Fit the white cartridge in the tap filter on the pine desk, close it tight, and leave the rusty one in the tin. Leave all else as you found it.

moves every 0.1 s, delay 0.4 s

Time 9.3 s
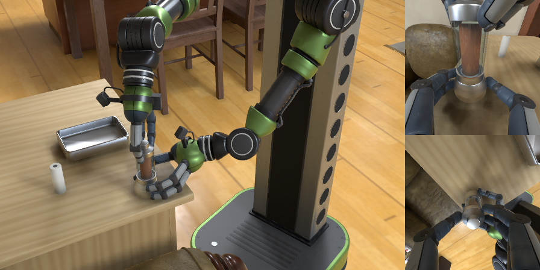C535 R467659469500600500506500600036t500473645i512525646m488527647e494597569 L467683470421523444443507582047t500531644i512469647m488464646e565598513

R501499501499436499500t500516495i500492498
R501499501499435499500i500493498m500484496
R501499502500435499500t500515496i500494499m500485496
R502499502500435499500i500495499
R501499503500436499500t500511497i500496499m500489497
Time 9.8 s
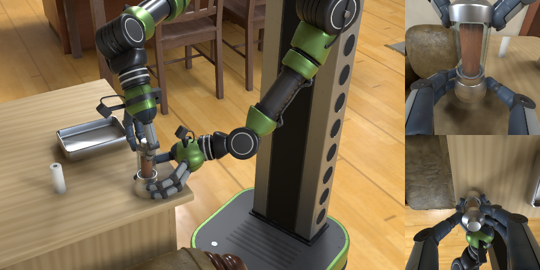C535 R467659469499600500435499576030t500476644i512520645m488526646e488594562 L468682470421522443443508582047t500531644i512469646m488464646e565598513

R501500504501436499500t500504499i500499499m500496499
R501500504501439499500t500499500i500501500m500501500
R501499504502455499500t500498500i500502500m500502500
R500499504501478500500t500497500i500504500m500504500
R499499503501512500500t500497500i500504500m500505500
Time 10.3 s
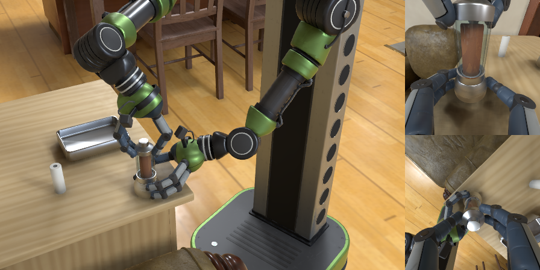C535 R468659469499600499400499499031t500475645i512520645m488526646e482586548 L467682470421523443443508582047t500531644i512469646m488464646e565598513

R500499502501541500500t500496500i500508500m500503500
R500499501501562500500t500496500i500508501
R500499501500572500500t500498500i500506501
R501499500500575499500i500502501
R501499500499576499500
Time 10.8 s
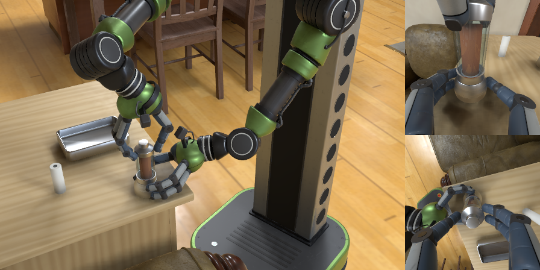C535 R467659469500600500402500479042t500470645i512526646m488531646e481583545 L467683470421523443443507582047t500531644i512469646m488464646e565598513

R501498500499577499500m500501500
R501498500498576500500t500503501i500496500m500496501
R501498499498575500500t500504501i500495500
R501498499498571501500t500504500i500495500m500495500
R501498498497553501500t500499500i500495500m500495500
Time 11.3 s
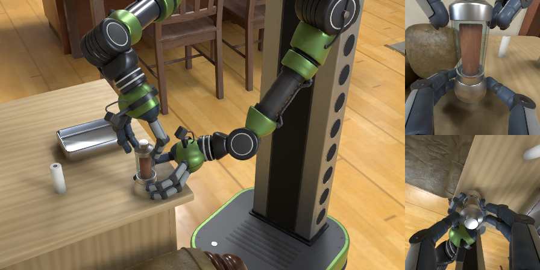C535 R467659470500600502430499571046t500468645i512532647m488531646e487593561 L467683470421523444443507582047t500531644i512469646m488464646e565598513

Rt500504499i500498499m500497499
R501498499498498501500t500512497i500493498m500492498
R501499500500468500500t500520494i500488496m500486496
R501499501500445500500i500488496m500485495
R501499501500432500500i500488497m500484495
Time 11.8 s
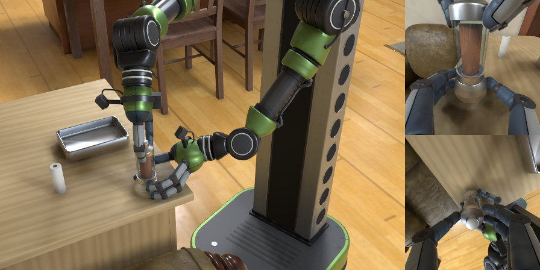C535 R467659469501600500506500600038t500470645i512525647m488526647e494597569 L467683470421523444443507582047t500531644i512469646m488464646e565598513

R501499501499426500500t500517495i500487497m500483495
R501499501499424499500t500518494 Lt500467487
R501499501499423499500t500517495i500488497m500484496
R501499502500423498500t500516495i500490497m500486496
R501499502500422499500t500508498i500495499m500493498
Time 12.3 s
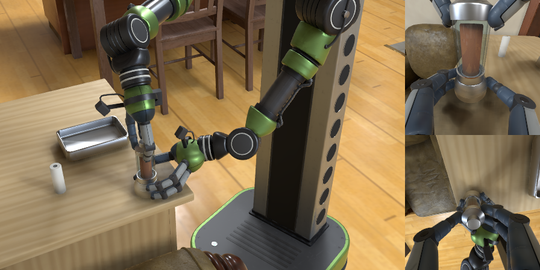C535 R467659469499600501445498584032t500475644i512523646m488525646e489595564 L467683470421523443443507582047t500531644i512469646m488464646e565598513

R501499503501423499500t500499500i500501500m500501500
R502499503501437499500t500499500i500502500m500502500
R502499503502460498500t500498500i500503500m500503500
R501499503501494499500t500498500i500504500m500504500
R500498502501529499500t500496500i500506500m500505500
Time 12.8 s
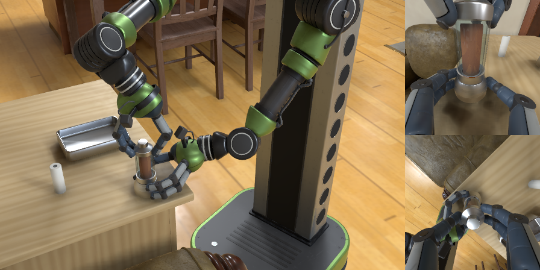C535 R467659469499600499400498495034t500473645i512523646m488525646e482585548 L467683470421523443443507582047t500531644i512469646m488464646e565598513

R500498501500555500500t500496500
R501499501500569499500t500498500
R501499501500574499500
R502498500499576499500t500500501
R501498500499576499500
